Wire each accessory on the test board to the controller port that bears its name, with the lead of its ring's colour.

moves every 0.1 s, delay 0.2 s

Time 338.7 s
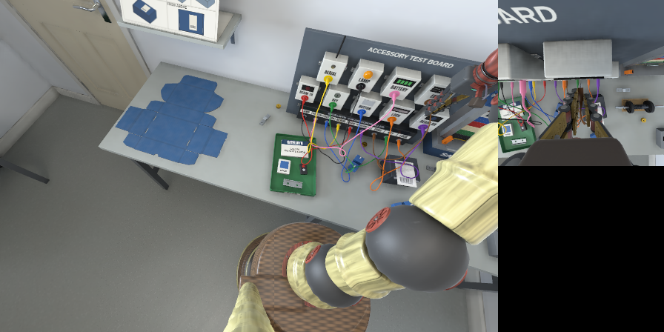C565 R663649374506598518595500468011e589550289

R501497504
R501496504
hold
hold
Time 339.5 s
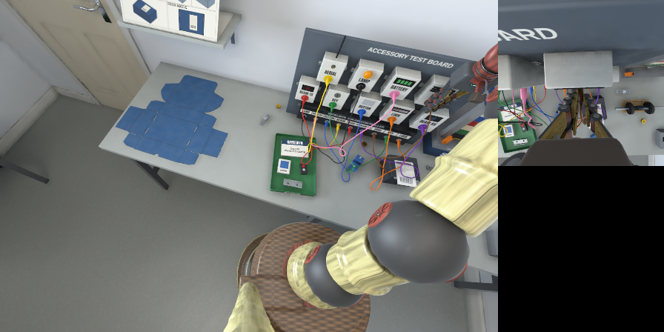C565 R664649378505598517595500468011e591552292

R503495507
R503494508503500498500
hold
R502494506
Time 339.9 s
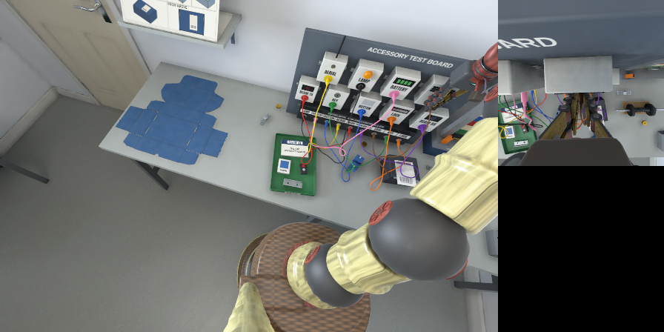C564 R665649380505598518595501468011e592553294

R501495502502501499500
R499496498501501499500
R499497498
R499497498
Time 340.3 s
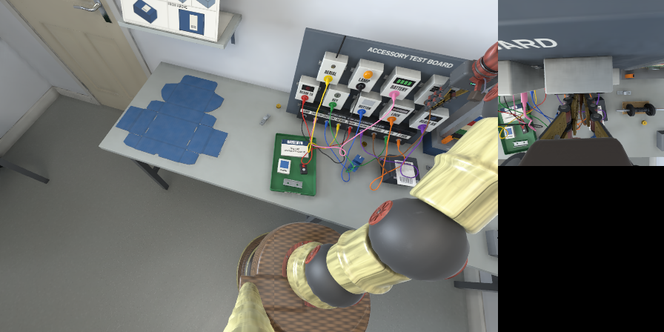C564 R665649379505598518595501468010e592553294

hold
hold
R499497498500500499534
hold
R499497498500500500500
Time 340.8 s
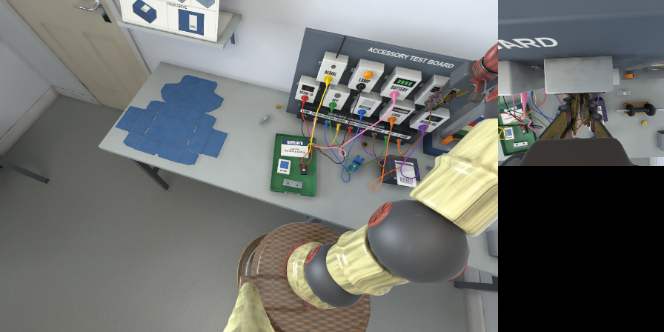C565 R664649378506598518595501467010e591552292

hold
hold
hold
hold
